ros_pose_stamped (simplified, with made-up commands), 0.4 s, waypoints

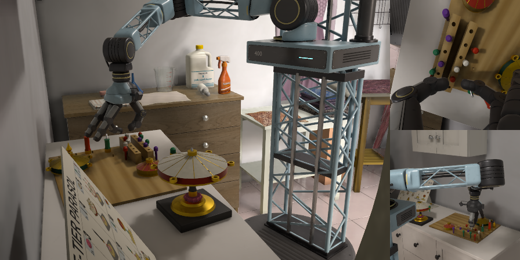R 623 -253 886, 0 0 -100, 100 8 0, 23, tips 0 -24 158, 30 125 157, 0 22 160, -30 125 157. Base. Camera 1204 898 1283, -58 -76 -30, -79 61 -2
pose: {position: {x: 0.6230, y: -0.2529, z: 0.8864}, orientation: {x: -0.678, y: -0.735, z: -0.002, w: 0.002}}
gripper: {position: 0.0232}
thumb: {thumb_x: 0.0000, thumb_y: -0.0244, thumb_z: 0.1577}
index: {index_x: 0.0303, index_y: 0.1246, index_z: 0.1571}
middle: {middle_x: 0.0000, middle_y: 0.0222, middle_z: 0.1604}
ring: {ring_x: -0.0303, ring_y: 0.1246, ring_z: 0.1570}
base: {forward: 0.0000, left: 0.0000, turn_left: 0.000}

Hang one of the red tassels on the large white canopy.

pose: {position: {x: 0.6206, y: -0.2665, z: 0.8711}, orientation: {x: -0.677, y: -0.736, z: 0.000, w: 0.000}}
thumb: {thumb_x: 0.0000, thumb_y: -0.0249, thumb_z: 0.1577}
index: {index_x: 0.0303, index_y: 0.1245, index_z: 0.1572}
middle: {middle_x: 0.0000, middle_y: 0.0223, middle_z: 0.1603}
ring: {ring_x: -0.0303, ring_y: 0.1240, ring_z: 0.1577}
